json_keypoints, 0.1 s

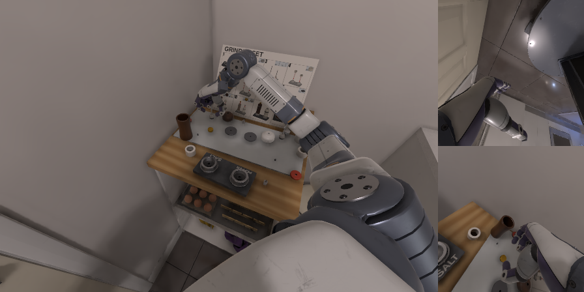R 577 -351 1000, -1 1 -100, 86 50 0, 27, tips 16 15 112, 17 70 108, 6 43 75, -10 40 66, -22 39 59. L 118 216 583, -98 3 -21, -20 -46 87, 96, tips 15 12 123, 21 -106 124, 4 -106 125, -13 -107 122, -28 -104 102. Base. Head -37 47. Camera 114 -48 1413, 55 -41 -73, -60 -80 0
{"right": {"points": [577.7, -352.5, 1120.3, 556.8, -363.1, 1000.3, 597.1, -339.7, 1000.3], "thumb": [16.0, 14.9, 112.1], "index": [16.8, 69.6, 108.3], "middle": [6.0, 43.3, 74.6], "ring": [-9.8, 39.9, 66.0], "little": [-21.6, 39.4, 59.2]}, "left": {"points": [234.9, 212.7, 607.4, 106.3, 189.3, 633.0, 128.9, 242.2, 532.3], "thumb": [15.0, 12.0, 123.1], "index": [21.1, -105.6, 124.2], "middle": [4.0, -106.2, 125.3], "ring": [-12.6, -106.9, 121.5], "little": [-28.2, -104.4, 102.2]}, "base": [0.0, 0.0, 0.000], "head": [-0.645, 0.820]}

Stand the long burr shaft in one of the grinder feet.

{"right": {"points": [617.2, -382.1, 1143.3, 600.8, -390.9, 1023.3, 633.1, -372.2, 1023.3], "thumb": [17.0, 22.9, 106.1], "index": [17.8, 63.6, 107.2], "middle": [6.0, 42.4, 74.9], "ring": [-9.8, 39.9, 66.2], "little": [-21.4, 39.4, 59.2]}, "base": [-0.1, -0.1, 0.000]}
